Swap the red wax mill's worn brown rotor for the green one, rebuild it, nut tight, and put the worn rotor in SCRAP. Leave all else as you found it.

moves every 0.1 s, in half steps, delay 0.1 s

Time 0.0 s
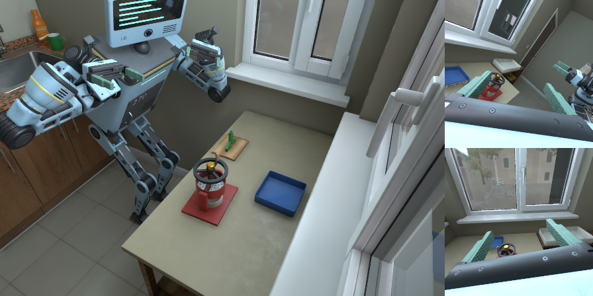C540 R433599444584507446448480417110e336639437 L483615516499507400406467499110e501684588

hold
B501498500
B504492500
B507485500
B511478500
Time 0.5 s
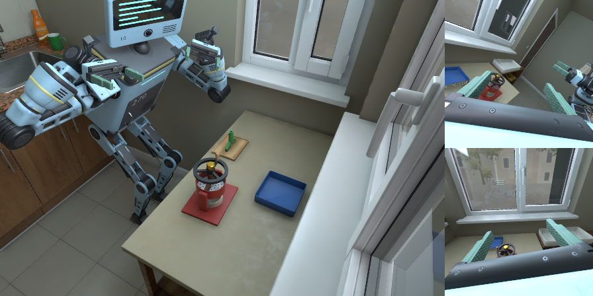C540 R433599443584507446448479417110e336639436 L483615514499507400406467499110e501684587

B513472501
B515468501
B515467501
B515468500
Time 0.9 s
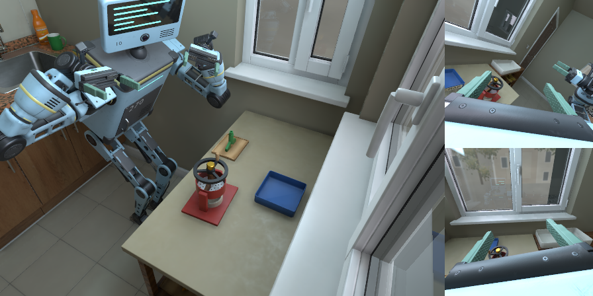C540 R432599429584507446448480417110e335639424 L482615500499507400406467498110e500684575

B514471500
B512476500
B509482501
B505489501
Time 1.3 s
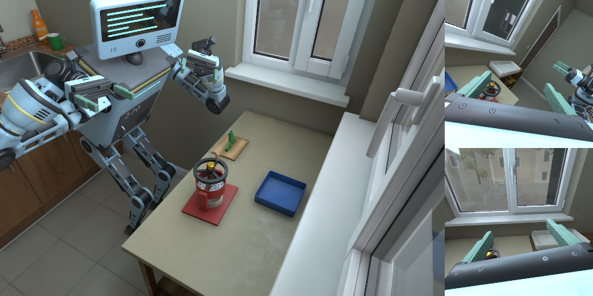C540 R432599415584507446448480417110e334639409 L482615487499507400406467498110e499684561

hold
hold
hold
hold
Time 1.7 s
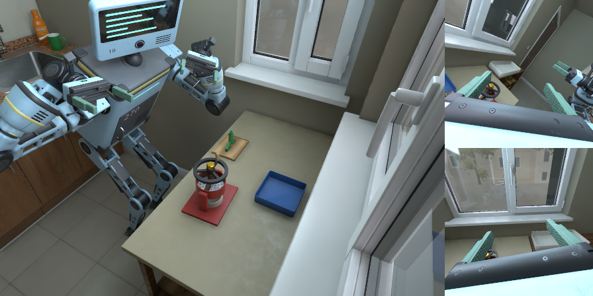C540 R432599414584507446448480417110e334639406 L481615486499507400406467498110e499684558

hold
hold
hold
hold
R500494500 L500494500e504492505
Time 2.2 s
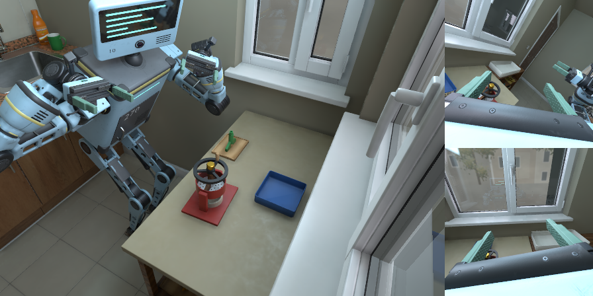C540 R432599414584507446448480417110e334639406 L482615485499507400406467498110e499684558

R498482501e496484502 L498482501e508478514
R496468502e494470502 L496468502499500498500e509460522
R496456502499500498500e490454507 L499456503e509448522
R499446503e478436514 L499446503e510440518
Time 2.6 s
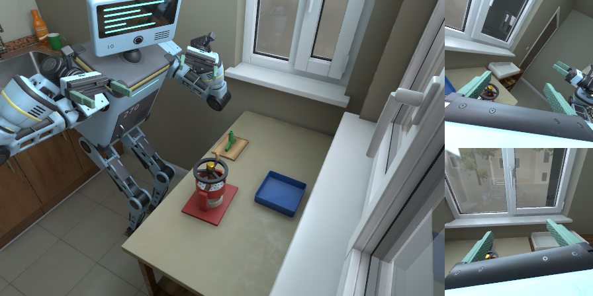C540 R431594414584507446448480417110e333635407 L481610486499507400405468498110e500679560

R499444503e478434516 L498444501e506440515
R499454503e485444511 L498452501e500448515
R498454501e486448508 L498454501499500498500e497450519
R498452501499500498500e486448508 L500454500e495450519
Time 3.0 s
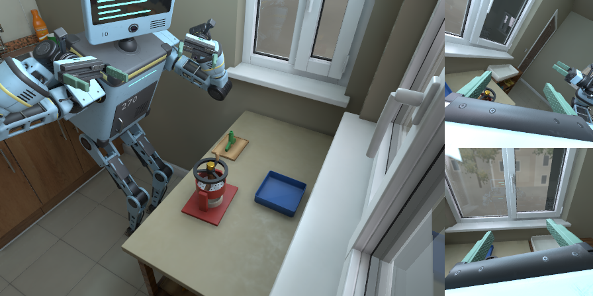C540 R431584414584506446448480417110e329622410 L481600486499507400405468499110e502666563

R498456501e486448508 L500456500e493452520
R498456501e483444512 L498456501e491452519
R498456501e481438512 L499456503e490452522
R498458501e481440512 L501458502e487454525
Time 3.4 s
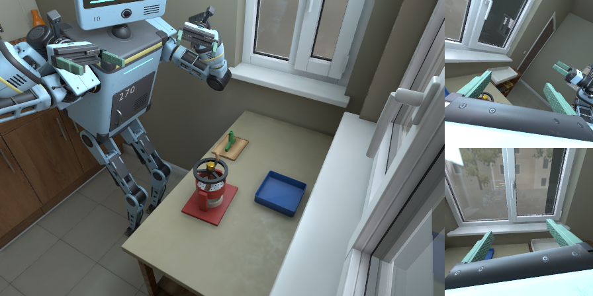C540 R430572415584505446448480417110e326610412 L480588486499506400405469499110e500655567

R500458500e478434516 L500458500e485452526
R504464498e477430518 L501464497e482456529
R506478498501500502500e478436516 L506478498501500502500e477466534
R509496496502500504500e489458509 L509496496502500504500e480482530
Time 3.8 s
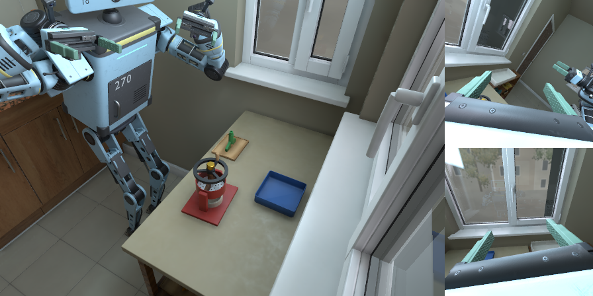C540 R430564414584505446448480417110e321595415 L480580486499506400405469499110e497645573

R509504496e498484501 L509508496
hold
R500500500
hold
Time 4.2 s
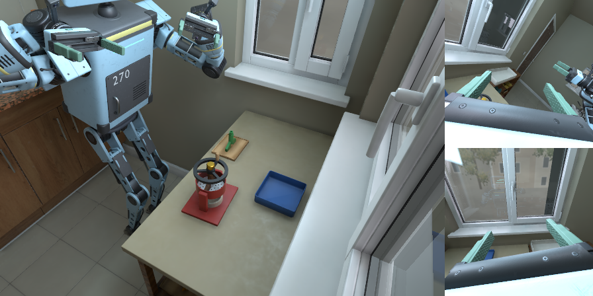C540 R432565414584507446448479417110e320590416 L482581485499507400406467498110e494644577

R496496502500500500500
hold
B501497500
B504493500
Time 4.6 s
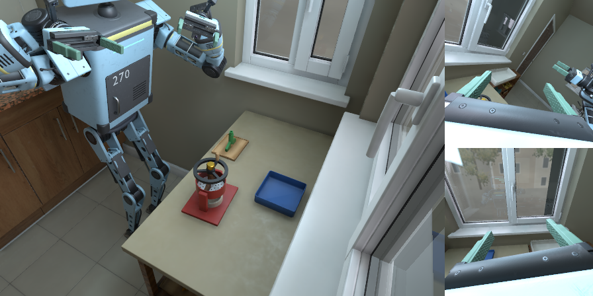C540 R432565414584507446448479417110e320590416 L482581485499507400406467499110e495643577

B506488500
B507484500
B509481500
B511478500
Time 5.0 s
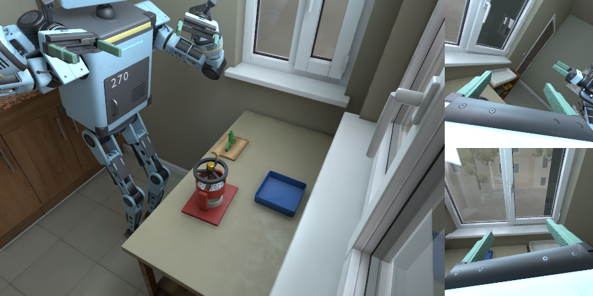C540 R432565409584507446448479417110e320590411 L482581481499507400406467499110e494643572

B512474501
B514471501
B515468500
B516466500
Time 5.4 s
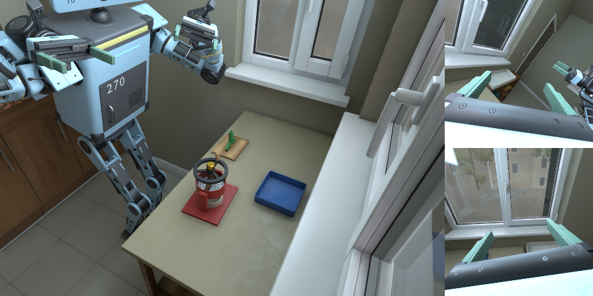C540 R431564395584507446448479417110e319590399 L481580467499507400406467498110e494643560

B517465501
B518464501
B518463500
B518461500
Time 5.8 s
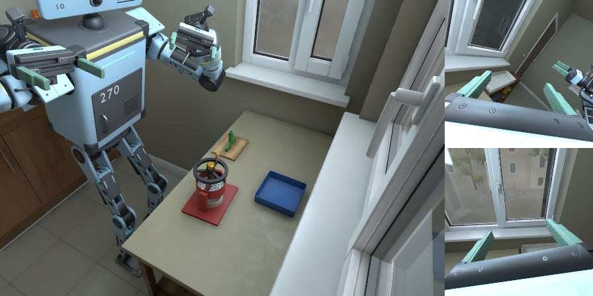C540 R430564378584507446448479417110e318590382 L480580450499507400406467498110e493643543

B518461500
B518462501
B518462501
B518463501
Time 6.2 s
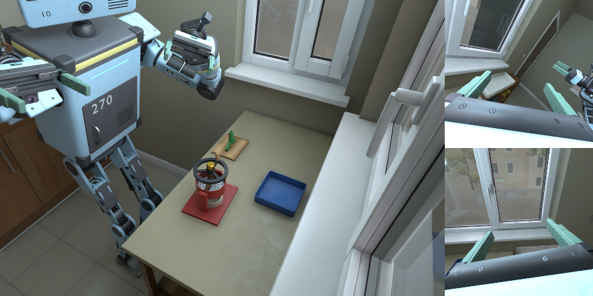C540 R429565360584507446448480417110e317590364 L479580431500507400406467498110e492643525

B517465500
B516467500
B514469500
B513472500
